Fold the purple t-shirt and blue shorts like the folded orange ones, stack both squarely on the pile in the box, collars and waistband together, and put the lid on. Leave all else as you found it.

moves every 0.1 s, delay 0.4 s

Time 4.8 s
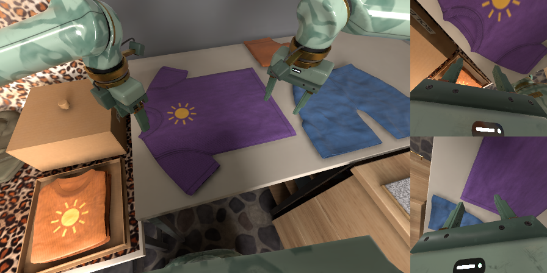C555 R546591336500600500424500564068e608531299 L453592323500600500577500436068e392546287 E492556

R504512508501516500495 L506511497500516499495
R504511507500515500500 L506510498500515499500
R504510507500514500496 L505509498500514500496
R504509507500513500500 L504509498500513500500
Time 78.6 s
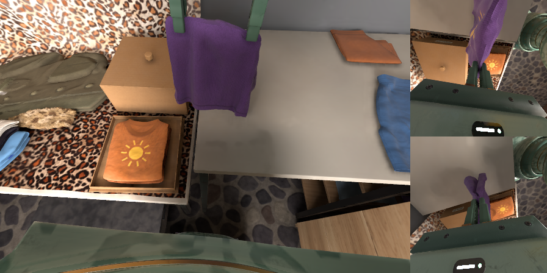C560 R519554335500600499484499401006e575521300 L484553341499600499484499401007e419520309 E505560

B465499549
B475500535
B488500517
hold
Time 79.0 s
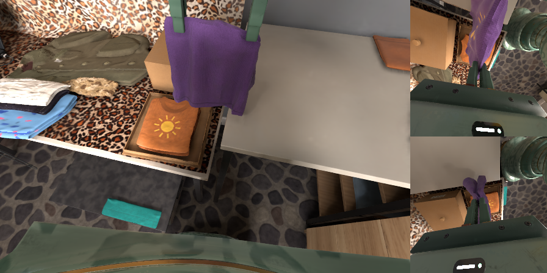C559 R519554335501600500484500401006e576521301 L484553341500600500483500401007e420520310 E505560

hold
hold
hold
hold
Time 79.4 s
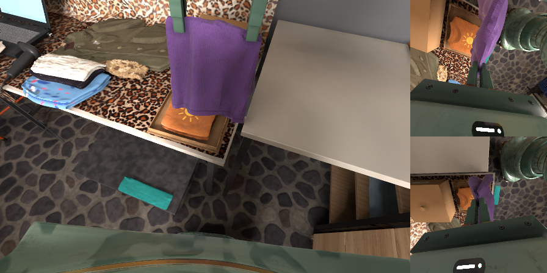C559 R519554335501600500484500401006e578522302 L484553341500600500483500401007e423520314 E505560

hold
hold
hold
hold
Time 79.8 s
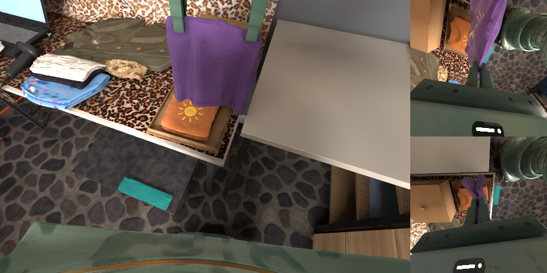C559 R519554335500600500484500401006e578521302 L484553341500600500483500401007e422520314 E505560

hold
hold
hold
hold
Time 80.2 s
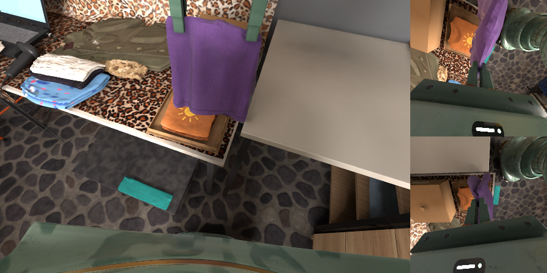C559 R519554335500600500484500401006e578521302 L484553341500600500483500401007e422520313 E505560

hold
hold
hold
hold
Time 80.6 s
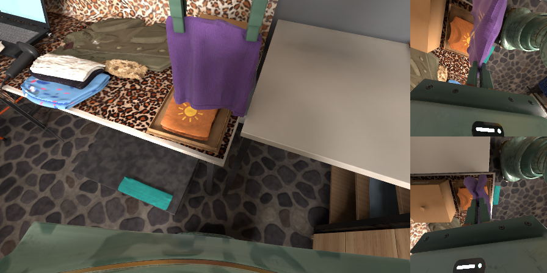C559 R519554335500600500484500401006e578521302 L484553341500600500483500401007e422520313 E505560

hold
hold
hold
hold
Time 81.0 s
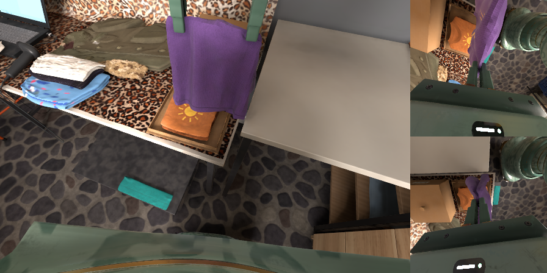C559 R519554335500600500484500401006e578521302 L484553341500600500483500401007e422520313 E505560

hold
hold
hold
hold
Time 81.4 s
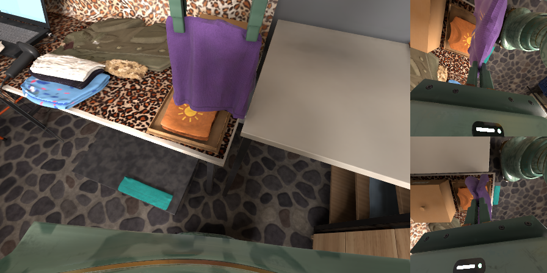C559 R519554335500600500484500401006e578521302 L484553341500600500483500401007e422520313 E505560

hold
hold
hold
hold
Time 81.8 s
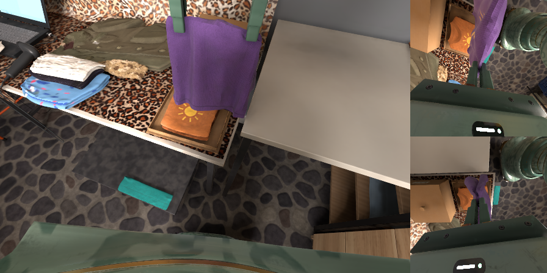C559 R519554335500600500484500401006e578521302 L484553341500600500483500401007e422520313 E505560

hold
R497500503501500500500 L498500504501500500500
R495500506501501500500 L495500508501501500500
R493500508501501500500 L493500511501501499500
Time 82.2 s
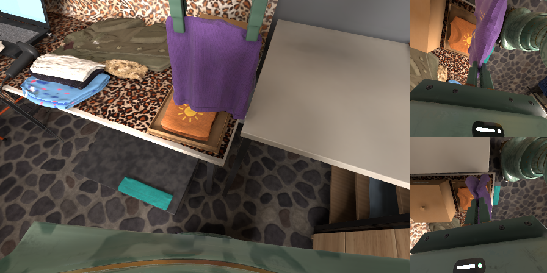C559 R519554335500600500484500401006e578521302 L484553341500600500483500401007e422520313 E505560

R493500509502501499500 L493500511502501499500
R493500509503502499500 L494500512502501499500
R493500510 L494500512502502500500
R493501511502501500500 L494501513503502500500e497499499
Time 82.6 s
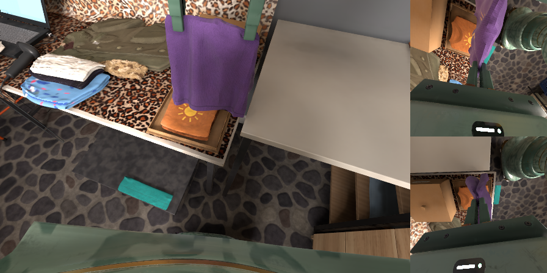C559 R517554337500600501483501402006e576521302 L483553343500600501482501402007e422521314 E505560

R492502511503502500500 L493502514503502499500
R492502511503502500500 L493501514503501499500
R492502512502502499500 L494502514502501499500
R493503513502502499500 L494503515502502499500
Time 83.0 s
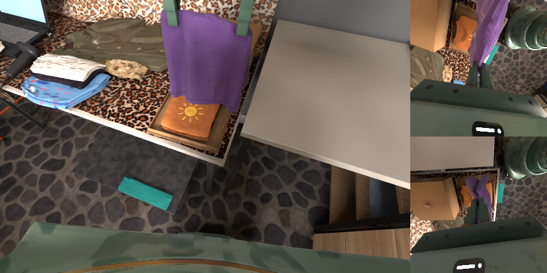C559 R514554342502600503481504402006e571521303 L480553349501600503480503402007e421522314 E505560

R493503512503502500500 L494503515503502499500
R494504512504502500500 L495503515503502500500
R495504513503502500500 L496504515503502500500
R495504513503502499500 L496504515503502499500
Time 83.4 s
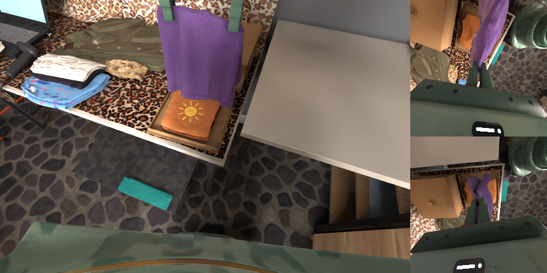C559 R511556347503600506477507403006e566521304 L477555355502600507478507403007e420525314 E505560

R495504513503502499500 L496505515504502499500
R496505512503502499500 L497505514504502499500
R498505512503502500500e494499500 L499505514503503499500
R498505512504502500500 L500505514503502499500
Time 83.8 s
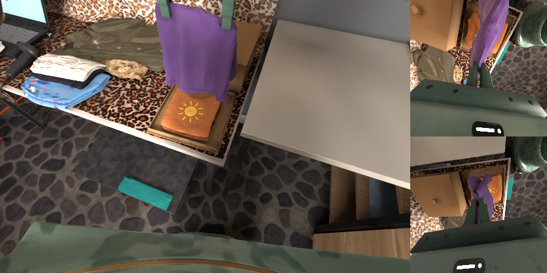C559 R509558353503599510475511404006e561522305 L475557362503599510475511404007e421528315 E505560

R499505512504501499500 L500506513504501499500
R499507512504501499500 L500506513504500499500
R499507512504500499500 L500507513504500499500
R500508512504500499500 L501508512504500499500
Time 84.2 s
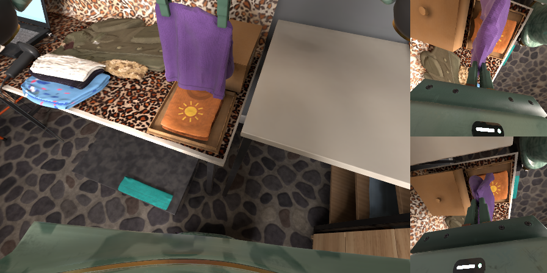C559 R507560358505599514472515405006e558522305 L474559369505599514471515405007e423532315 E505560

R500509511504500499500 L501509512504500499500
R500510511504501499500 L500510512504501499500
R500510511503501499500 L501510512504501499500
R501510511503500499500e496503500 L501510511504500499500e505513500
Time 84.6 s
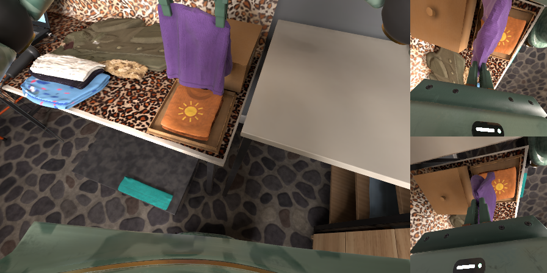C560 R507563364506598520472521406006e555524305 L474562375506598519471520406007e425536316 E505560

R501511510503500499500e498503500 L502510510504500499500e506515500
R502510510504500500500 L502511509503500499500e505513500
R502510510503500500500 L502511509503500499500
R502509509503500499500 L502510509503500499500
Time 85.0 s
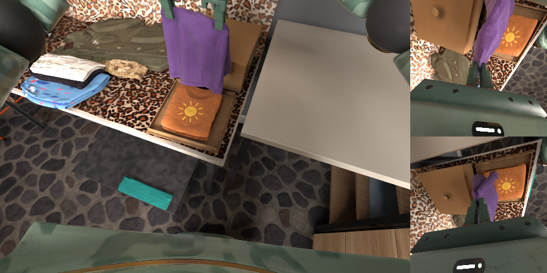C560 R507568369508597524471525408006e553527305 L474567380508597524471525408007e427540316 E505560

R502510507503501499500 L503509508503501499500
R502510507503501499500 L503509507503501499500
R503509507503500499500 L503509506503500499500
R503508507 L502508506503500500500
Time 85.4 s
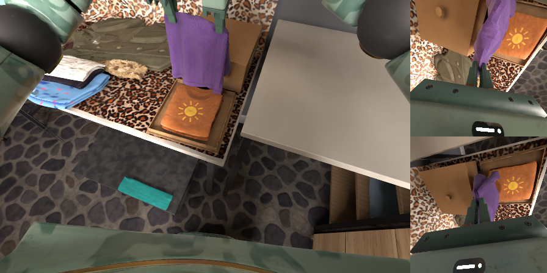C560 R508572373509596528471529409006e552529305 L475572384509596528471529409007e429545316 E505560

R503507505502500500500 L502507505502500500500
R501504503 L502504503
L501501500501500499500
L500499499
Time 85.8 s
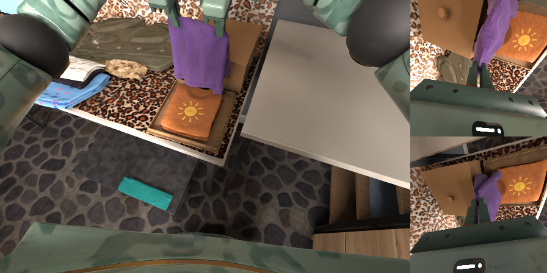C560 R509577377510594532471533410006e551532306 L476576388510594531471533410007e430547316 E505560

hold
hold
hold
hold
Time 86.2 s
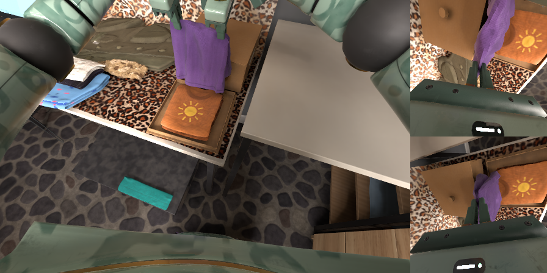C560 R509579378510594533471534411006e551533306 L476578389511594533471534411007e430548316 E505560

hold
hold
hold
hold
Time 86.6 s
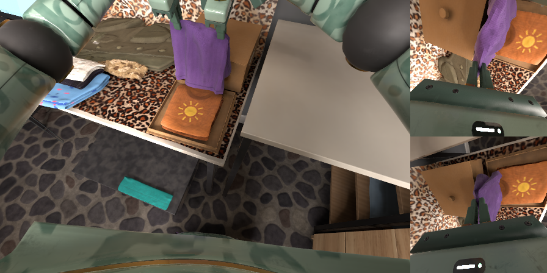C560 R509579378510594533471534411006e551533306 L476578389511594533471534411007e430548316 E505560

hold
hold
hold
hold
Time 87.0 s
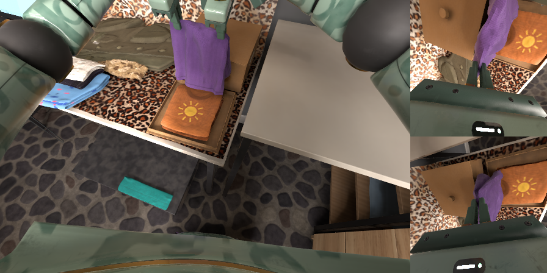C560 R509579378510594533471534411006e551533306 L476578389511594533471534411007e430548316 E505560

hold
hold
hold
hold
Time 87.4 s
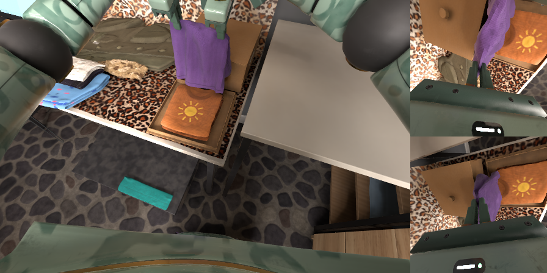C560 R509579378510594533471534411006e551533306 L476578389511594533471534411007e430548316 E505560

hold
hold
hold
hold
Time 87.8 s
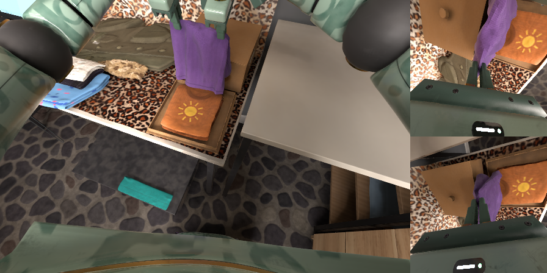C560 R509579378510594533471534411006e551533306 L476578389511594533471534411007e430548316 E505560

hold
hold
hold
hold
hold
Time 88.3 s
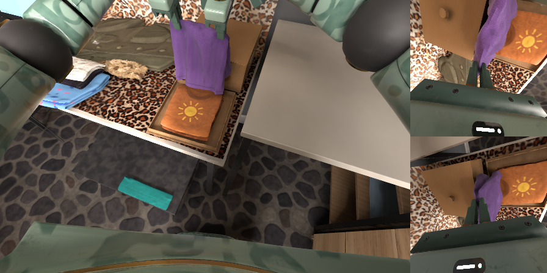C560 R509579378510594533471534411006e551533306 L476578389511594533471534411007e430548316 E505560

hold
hold
hold
hold
hold
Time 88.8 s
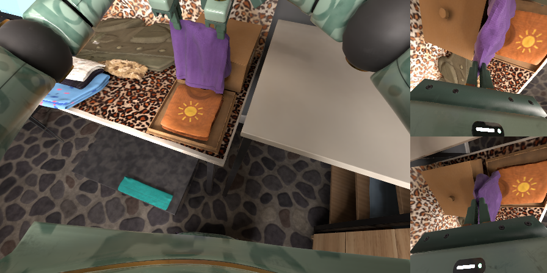C560 R509579378510594533471534411006e551533306 L476578389511594533471534411007e430548316 E505560

hold
hold
hold
hold
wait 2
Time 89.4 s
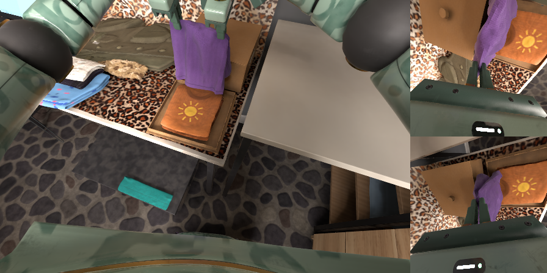C560 R509579378510594533471534411006e551533306 L476578389511594533471534411007e430548316 E505560

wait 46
R502502502 L501502502
R503505505 L503505506501500500500
R503507507501500499500e495500499 L504506507
R503507506e496499499 L503506506
R503506505 L502506504501500500500
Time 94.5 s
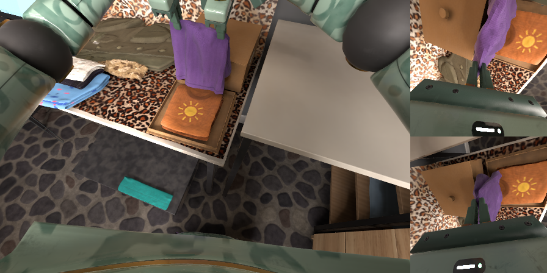C559 R509579378510594533471534411006e551533306 L476578389511594533471534411007e431548316 E505560

R502507504501501500500 L502507503
R501507502 L502507502501500500500
R500507500501500500500 L501507501
R500506497 L499507497501500499500
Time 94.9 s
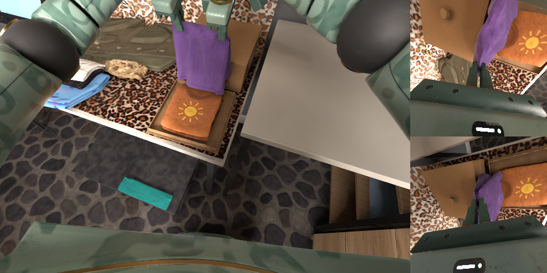C559 R511582381511594533472535411006e549534306 L477581392511594533471535411007e434548316 E505560

R499506495 L498507494
R498507492 L497507492
R497507490 L497507491
R497507488 L497507489
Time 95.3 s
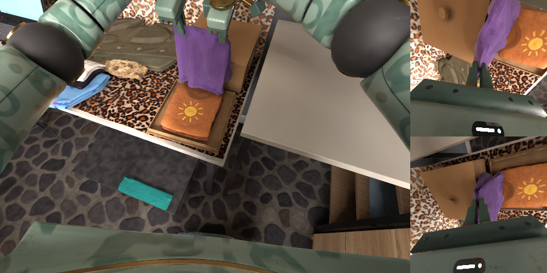C560 R511585382511593534471536411006e550536306 L478584393511594534471535411007e434550315 E505560

R496507487 L496507487
R496508487 L496508487
R496508488 L496508488
R497508489 L496509488
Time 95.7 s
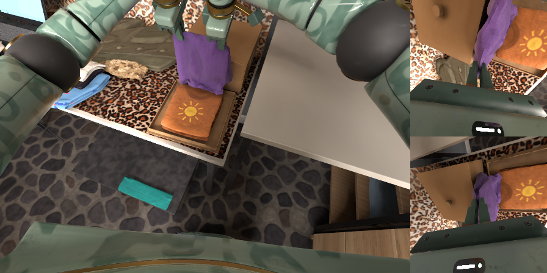C560 R510589378511593534471536411006e553538306 L477588390511593534471536411007e429554314 E505560

R497509489 L496509489
R497509489 L497509489
R497509489 L497509490
R497509489 L497510489501500500500
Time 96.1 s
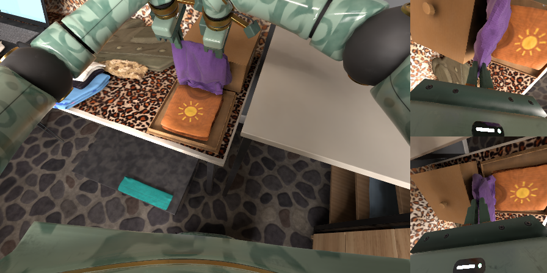C560 R509592373511593534471536411006e556540306 L475591384511593534471536411007e423559312 E505560

R497510489 L496510489
R496510489501500499500 L496510489
R496509489 L496509490
R497510489 L497510489
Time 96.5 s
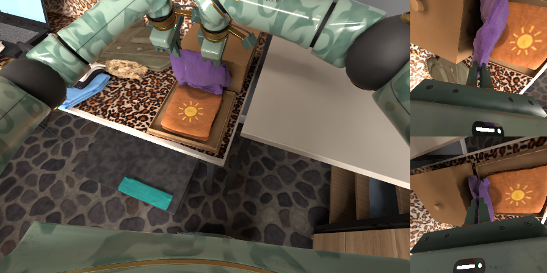C559 R507597369511593534471536411006e558542306 L474596380511593535471536411007e419563310 E505560

R497510489 L497510489
R497510488 L496510489
R497509488 L496510488
R496510489501500500500 L496510488
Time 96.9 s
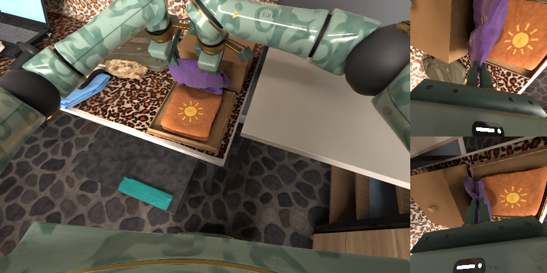C559 R506601364512593535471537412006e560545306 L472600375511593535471537412007e415566308 E505560

R496510489 L497510488501500499500
R496510488 L497510489
R497509488501500500500 L496510489
R496509488 L496509489501500500500
